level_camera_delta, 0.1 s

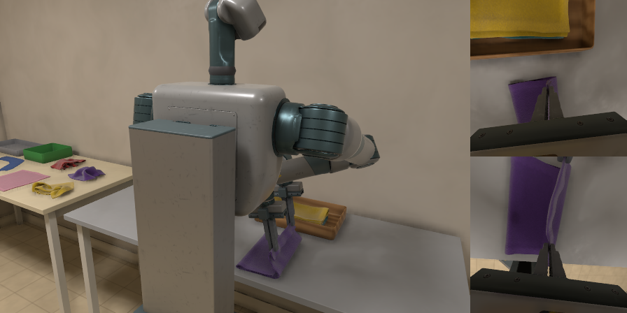R 140 644 1057, 19 98 -10, 88 -21 -42, 5. L 229 640 1236, 18 98 -9, 88 -20 -43, 5. Base. Camera 1532, 0 28 96, 100 -1 0

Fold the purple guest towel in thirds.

R476514511498500495495 L475515512497500494499 B500500500
